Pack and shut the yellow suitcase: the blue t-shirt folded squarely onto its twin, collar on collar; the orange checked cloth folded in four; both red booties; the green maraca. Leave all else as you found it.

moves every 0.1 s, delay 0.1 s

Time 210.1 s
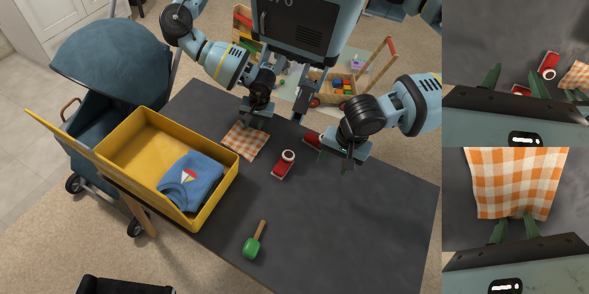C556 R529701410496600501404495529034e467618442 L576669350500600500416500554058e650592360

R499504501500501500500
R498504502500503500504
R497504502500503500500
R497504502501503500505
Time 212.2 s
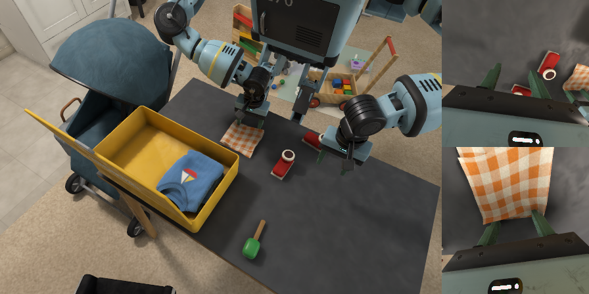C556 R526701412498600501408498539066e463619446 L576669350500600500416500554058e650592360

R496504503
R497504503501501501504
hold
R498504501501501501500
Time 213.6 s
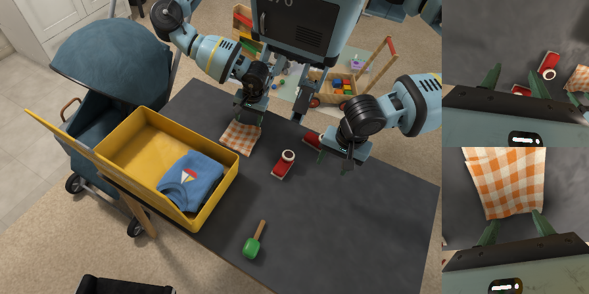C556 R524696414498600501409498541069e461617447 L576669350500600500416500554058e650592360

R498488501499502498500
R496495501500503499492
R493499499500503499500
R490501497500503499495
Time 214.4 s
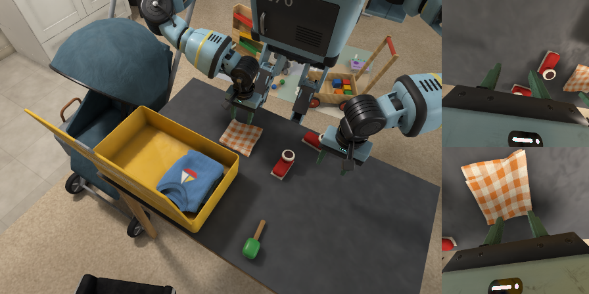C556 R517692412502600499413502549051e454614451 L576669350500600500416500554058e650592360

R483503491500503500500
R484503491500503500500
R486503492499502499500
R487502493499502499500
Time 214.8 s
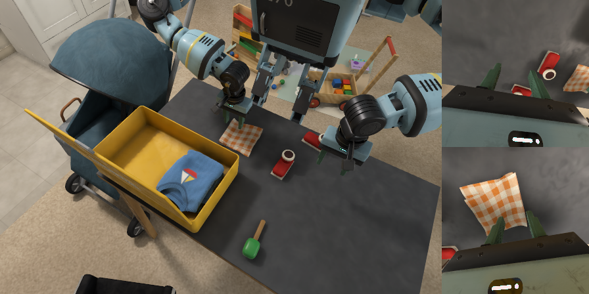C556 R510693408502600499415503553047e452613454 L576669350500600500416500554058e650592360

R492501496
R498500499500501500497
R500500500e501497497
hold
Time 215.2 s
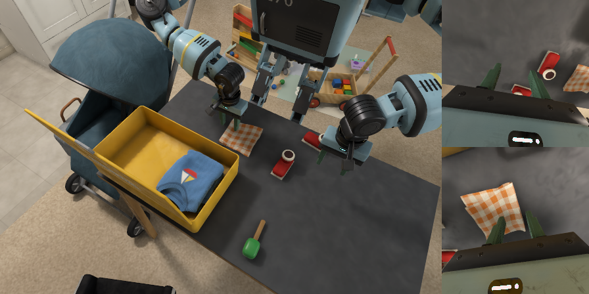C556 R507693406503600498416504554044e450613455 L576669350500600500416500554058e650592360

hold
hold
R501503500500499500500
R501507500500498500500
R501510501500498500500
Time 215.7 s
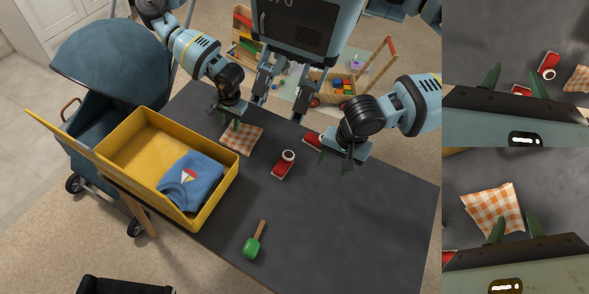C556 R507694406503600498416504554044e451612454 L576669350500600500416500554058e650592360

R500511501500498500497
R500512500499498500500
R501512500499498499500
R501510500
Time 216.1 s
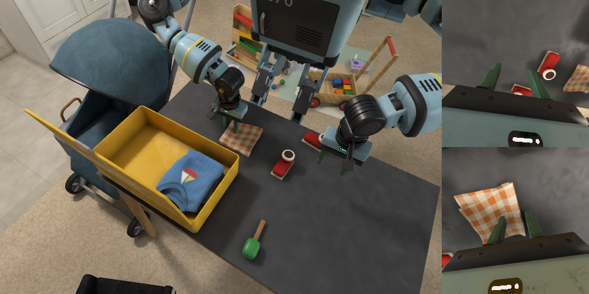C556 R508698407503600498414504551041e452615455 L576669350500600500416500554058e650592360

R500508500500499500500
R500505500500499500500
hold
R499503501
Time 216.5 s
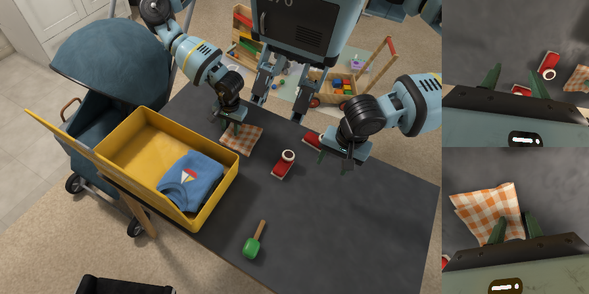C556 R508701407504600497413505550040e452617455 L576669350500600500416500554058e650592360

R499503501500500500496
R498503502
R497503502500500501492
R496503502501500501500
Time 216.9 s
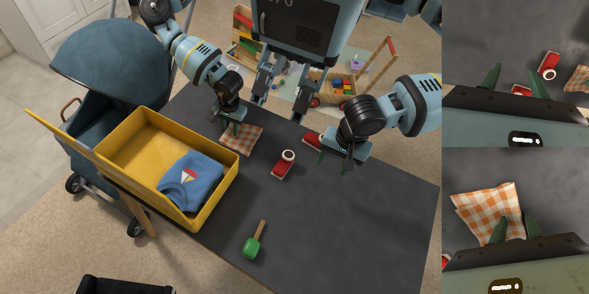C556 R508701407505600497413506549037e452617456 L577669350500600500416500554058e650592360

R496503502501500501496
R496503502
R496503503501500501493
R496503503
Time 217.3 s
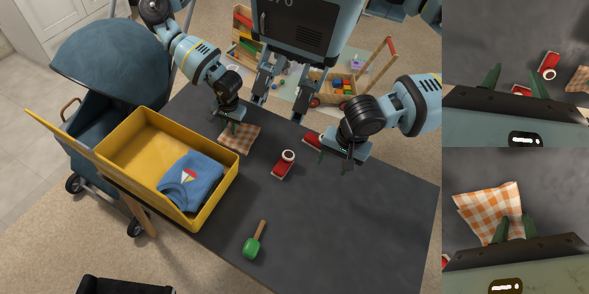C556 R507701407505600497413506549029e451616456 L577669350500600500416500554058e650592360

R496504502500500501496
R496504502
R496504503501500500494
hold
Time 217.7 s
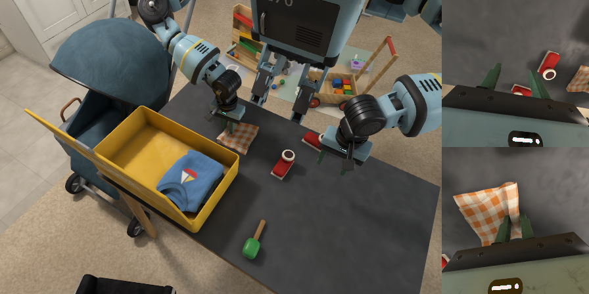C556 R506701407504600497413506549020e451616457 L577669350500600500416500554058e650592360

R497504502501501501496
R496504503
R495504503500500501493
R495504503500500501493
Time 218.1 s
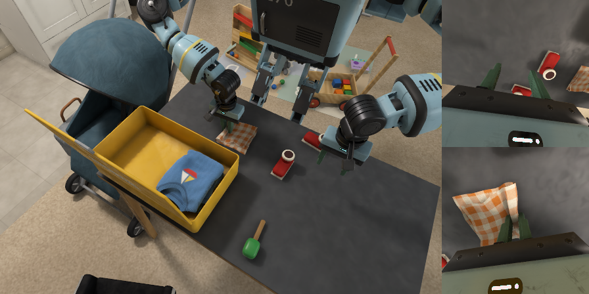C556 R505701408504600497413505550014e450616457 L577669350500600500416500554058e650592360

R497504502501500501494
R498504502501500501494
R498505502501500500494
hold
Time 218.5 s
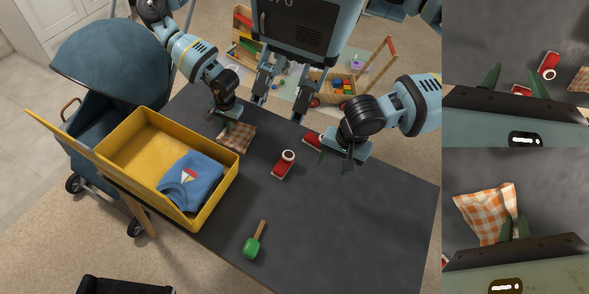C556 R505701408504600497413505549012e450616458 L577669350500600500416500554058e650592360

hold
hold
R499502501
R499501501
R500499501
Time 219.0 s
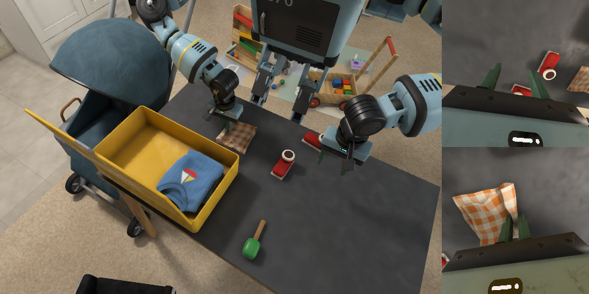C556 R505701408505600497413506549011e450616458 L577669350500600500416500554058e650592360

R500497500
R501495499
R502493499e500494497
R504488498499501499500e498492497
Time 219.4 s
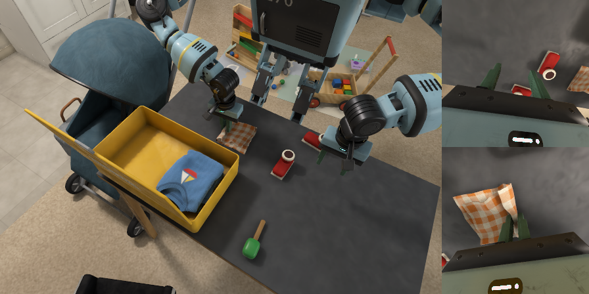C556 R505700408504600497413505549011e449615458 L576669350500600500416500554058e650592360

R505483496499502498500
R506481496499502498500
R505481496499502498500
R504482497499502497500
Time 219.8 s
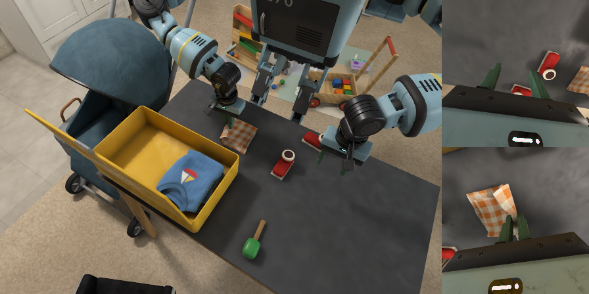C556 R507693407506600496414508551011e448612457 L576669350500600500416500554058e650592360

R503482497498501497500
R502481498498501497500
R501481498499502497500
R500482499499504498500
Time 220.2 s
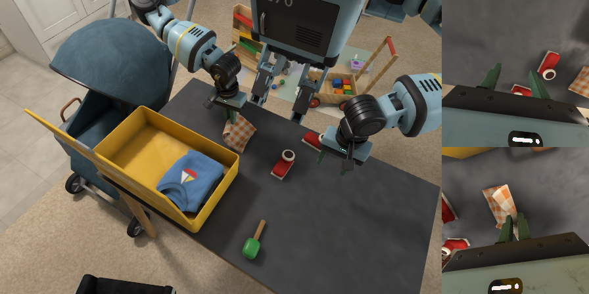C556 R508685406510599493416513553011e446609458 L576669350500600500416500554058e650592360

R499482499499505499500e495489502
R498482499499505500500
R497482498499506500500
R497482499499506499500
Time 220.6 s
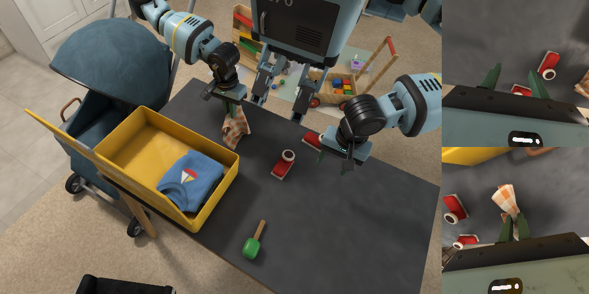C556 R508676405512599490420515558011e444605459 L576669350500600500416500554058e650592360

R495481499498506499500
R494482499498505499500
R494483499499505499500
R497490500
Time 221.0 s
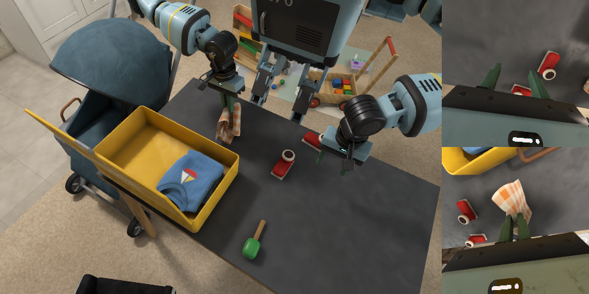C556 R506668405512598487425518564011e442602461 L576669350500600500416500554058e650592360

R499497500500501500500
hold
hold
R500500500
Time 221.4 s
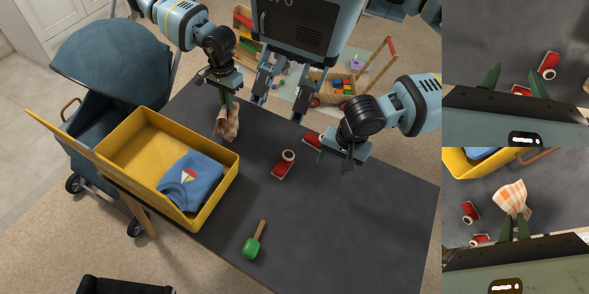C556 R505666405512598486427518566011e441601462 L576669350500600500416500554058e650592360

hold
hold
hold
hold
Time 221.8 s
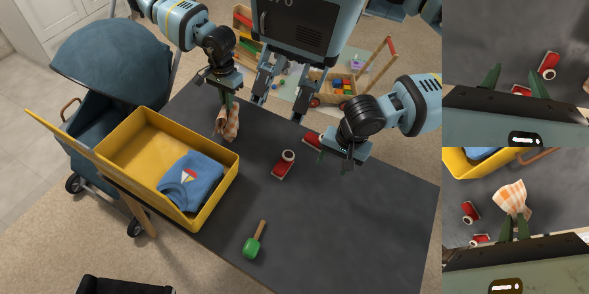C556 R505666405512598486427518566011e441601462 L576669350500600500416500554058e650592360

hold
hold
hold
hold
R500491500500503500500
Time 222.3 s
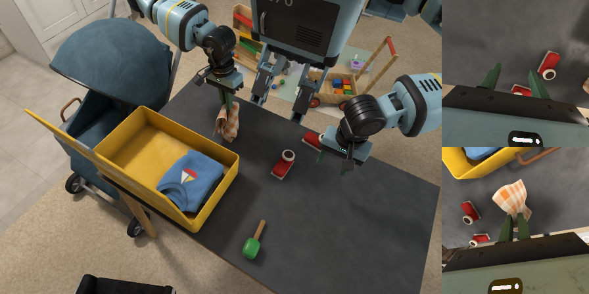C556 R505666405512598486427518566011e441601462 L576669350500600500416500554058e650592360

R499482500499505500500
R498478500499506501500e497486500
R498477500499506501500e497485499
R497475499499507500500e497486501
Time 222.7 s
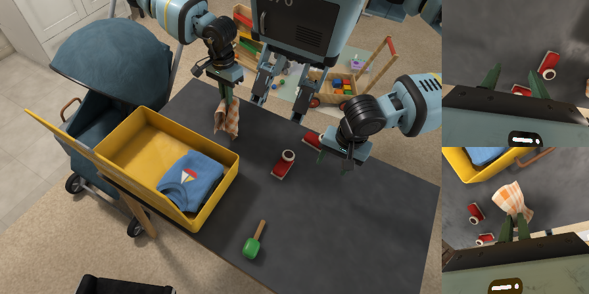C556 R504658405510598484432518571011e440597462 L576669350500600500416500554058e650592360

R495474500499508500500e496487502
R493473500499508501500e496485503
R492474499499508501500
R490474498499509501500
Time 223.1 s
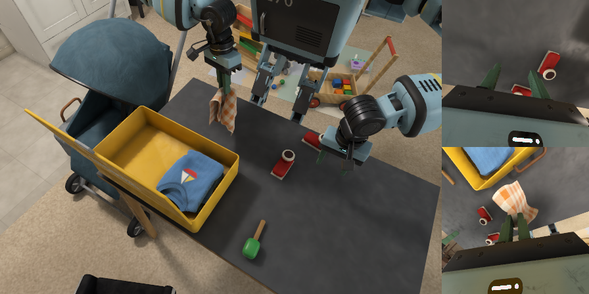C556 R502647405507598482440519578011e438591463 L576669350500600500416500554058e650592360

R489477498499510500500
R488481498499510500500
R486484497498510501500
R483489497497513501500
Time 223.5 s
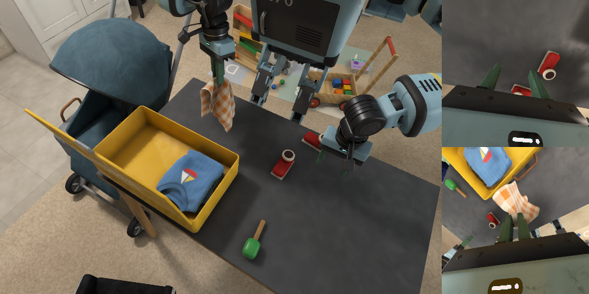C556 R497637404504598479452520586011e437586465 L576669350500600500416500554058e650592360

R479492495495515501500
R472493493494516502500
R465494490494516502500e493494516
R460495488494517502500
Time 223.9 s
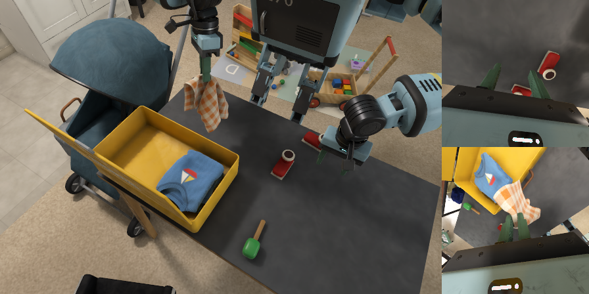C556 R486633401496596472472526592011e434584470 L576669350500600500416500554058e650592360

R457495486494517502500
R455496484494517502500
R455497483494517502500
R458498483493517502500
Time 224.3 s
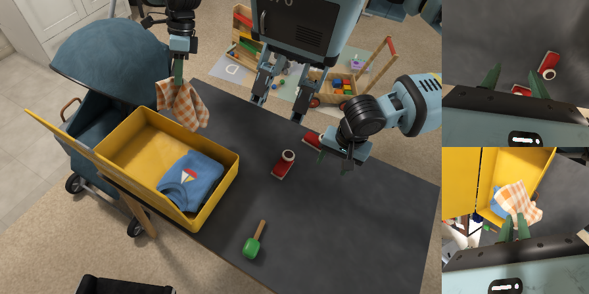C556 R467632395485593466496534594011e432584477 L576669350500600500416500554058e650592360

R462498484493516502500e499500503
R466500484493514501500e499500502
R470501484493511500500
R473504485492508499500
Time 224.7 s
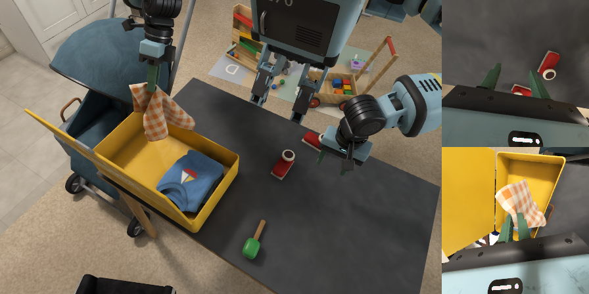C556 R451632388476589462516543589011e431584479 L576669350500600500416500554058e650592360

R474505484492507499500
R476508485492507499500
R478509486493507499500
R479510487493507499500
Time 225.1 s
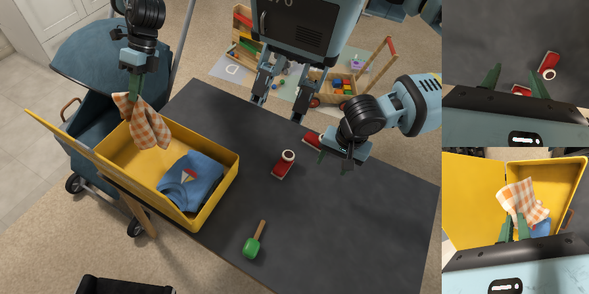C556 R440634382472585455527552581011e431588480 L576669350500600500416500554058e650592360

R481511486493507500500e501506498
R483511487494506500500
R485510487494505499500
R486511488494505499500
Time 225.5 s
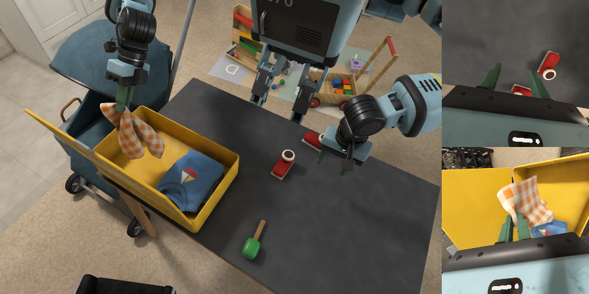C556 R431639376468581450535559573011e431591479 L576669350500600500416500554058e650592360

R487511490495505500500
R489510491496504499500
R491508491496504499500
R495505495
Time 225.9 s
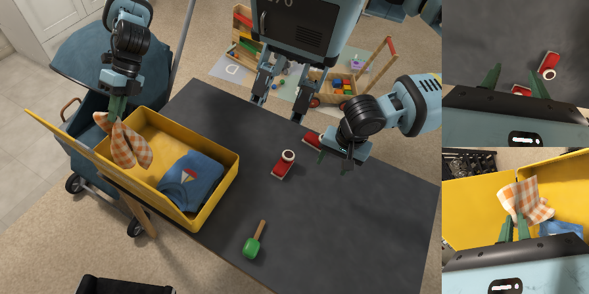C556 R426644372466577447540563566011e432595477 L576669350500600500416500554058e650592360

hold
hold
R500500500
hold
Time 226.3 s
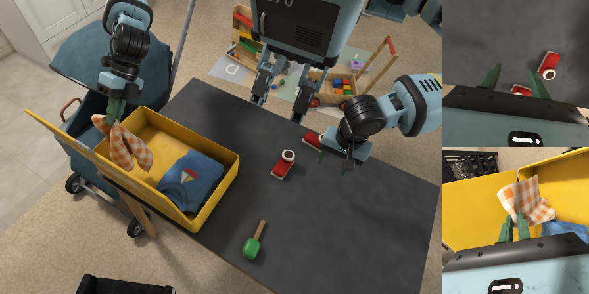C556 R425644371465577446541564565011e433596477 L576669350500600500416500554058e650592360

hold
hold
hold
hold
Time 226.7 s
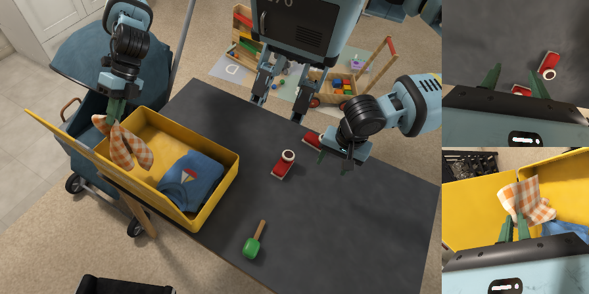C556 R425644371465577446541564565011e433596476 L576669350500600500416500554058e650592360

hold
hold
hold
hold
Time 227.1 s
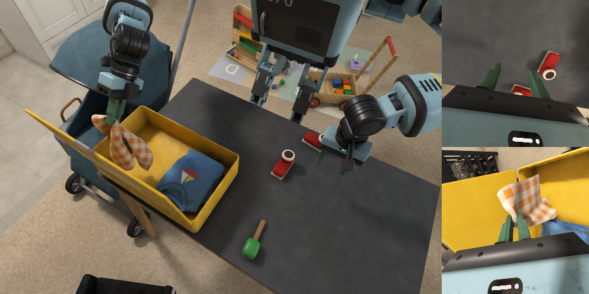C556 R425644371465577446541564565011e433596476 L576669350500600500416500554058e650592360

hold
hold
hold
hold
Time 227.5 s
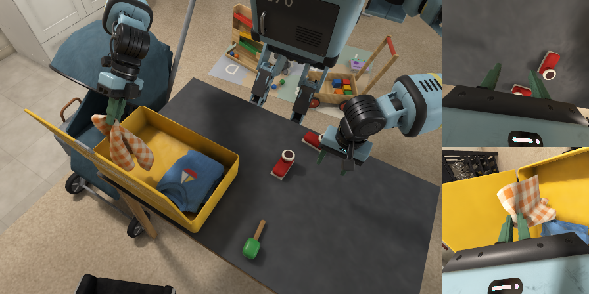C556 R425644371465577446541564565011e433596476 L576669350500600500416500554058e650592360

hold
hold
hold
hold
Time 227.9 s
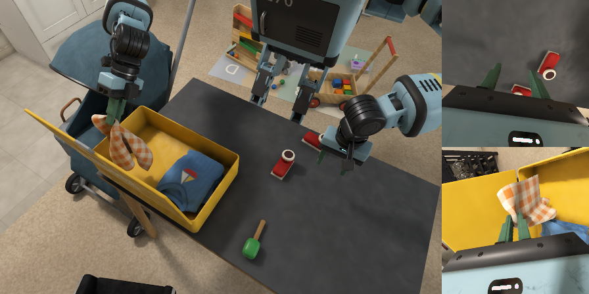C556 R425644371465577446541564565011e433596476 L576669350500600500416500554058e650592360

hold
hold
hold
R502493503501499500500
R504486505502499500500
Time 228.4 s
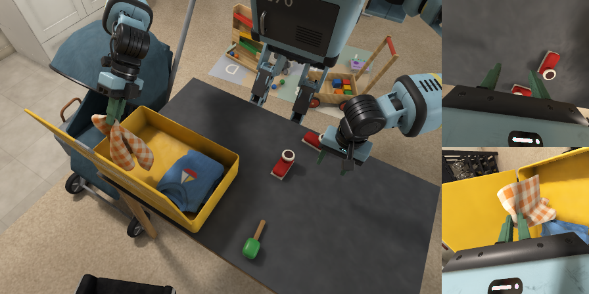C556 R425644371465577446541564565011e433596476 L576669350500600500416500554058e650592360

R506481506503499499500e498487502
R507481507504499499500e498486502
R509479507504498499500e498487502
R511480508504498499500e498489502
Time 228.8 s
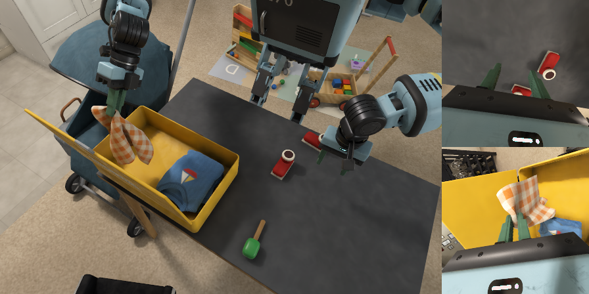C556 R428637374467579449541561568011e432591478 L576669350500600500416500554058e650592360

R513479509504498499500e499488501
R516482510504498499500
R518485510505498499500
R519491512505497499500
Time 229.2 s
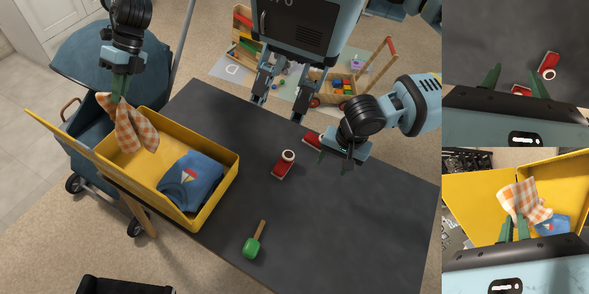C556 R434628377470582452539557572011e431586478 L576669350500600500416500554058e650592360

R523494512505494499500
R527499513505492499500
R533501513505490500500
R539501514505489500500e500495498
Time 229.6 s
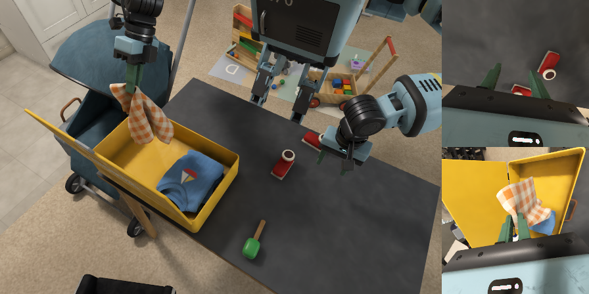C556 R444626382474586456534551579011e431585479 L576669350500600500416500554058e650592360

R545501514505488499500e502494494
R549500513505488499500
R551501513505489499500
R553503513506489499500
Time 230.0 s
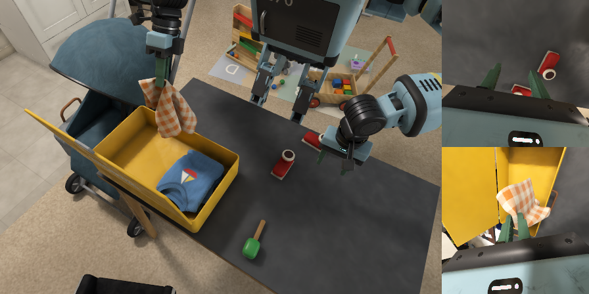C556 R463626388482589458519545587011e432583476 L576669350500600500416500554058e650592360

R553501512506488499500
R552501512505488499500e511495476
R549502511505488499500
R545502511505489499500
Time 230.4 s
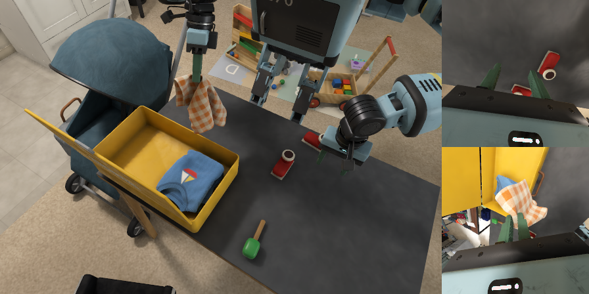C556 R486626393490592463504537593011e436582467 L576669350500600500416500554058e650592360

R542503510504490499500
R538506509504491498500
R535510509503492498500
R533513508503492498500
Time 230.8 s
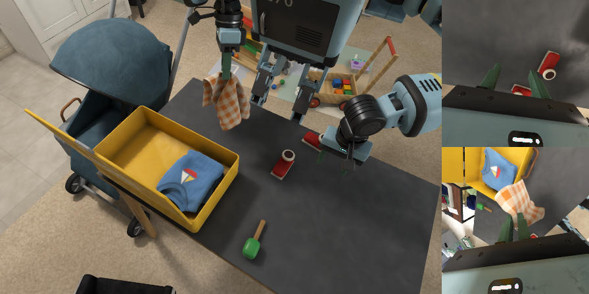C556 R504628397497595468490531594011e442583457 L576669350500600500416500554058e650592360

R531517507503493498500e512507485
R529519507503493497500
R526519506502494497500
R524520506502494498500
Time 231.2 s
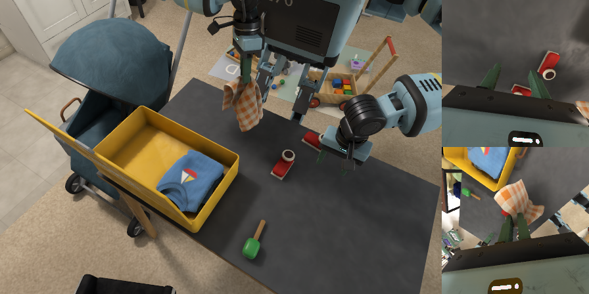C556 R518635400503596472480528594011e447586450 L576669350500600500416500554058e650592360

R522518505502494499500
R520518505502495499500
R517516504502496498500
R515514503501496498500
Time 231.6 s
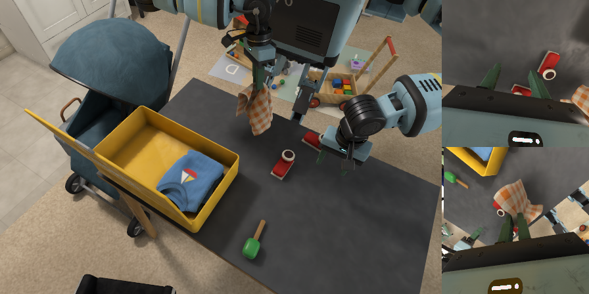C556 R528643403508597476473525593011e452592445 L576669350500600500416500554058e650592360

R509508502
hold
hold
hold
